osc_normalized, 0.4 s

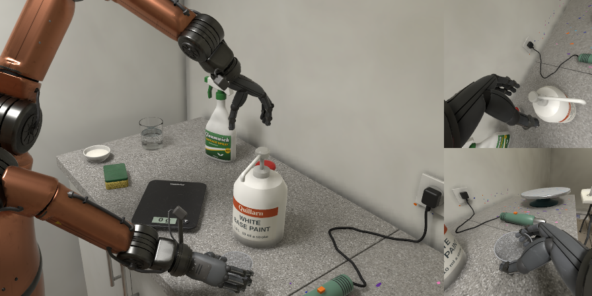R 389 490 919, -14 83 -54, 99 17 1, 59, tips 12 4 104, 18 76 105, 3 76 105, -11 72 102. L 273 612 1179, 0 -1 -100, -27 -96 1, 70, tips 13 2 104, 18 -81 105, 3 -80 105, -10 -82 102. Camera 962 20 1575, -71 54 -45, 60 80 1

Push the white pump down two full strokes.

[0.001, 0.002, 0.010, 0.000, 0.000, 0.000, -0.08, 0.005, 0.009, -0.001, 0.001, -0.008, -0.001, 0.000, 0.000, 0.000, 0.000, -0.007, 0.000, 0.000, 0.000, 0.000, 0.000, 0.000, 0.000, -0.52, 0.000, -0.037, -0.003, 0.002, 0.052, -0.001, 0.000, 0.039, 0.000, 0.000, 0.025, 0.001]
